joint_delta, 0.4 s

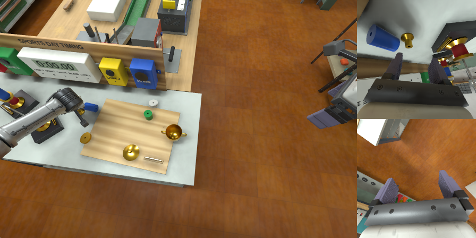R joints 95 67 -77 118 -81 100 3, 441 -329 1294, 6 6 -100, 75 -66 1, 94. L joints 49 60 -72 82 36 -73 70, 533 550 959, 21 53 -82, -62 72 30, 60. Torso joints 499. Base. Camera 220 6 1626, 42 4 -91, 10 -99 0

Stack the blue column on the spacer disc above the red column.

L477420577435472429803500 B500500500
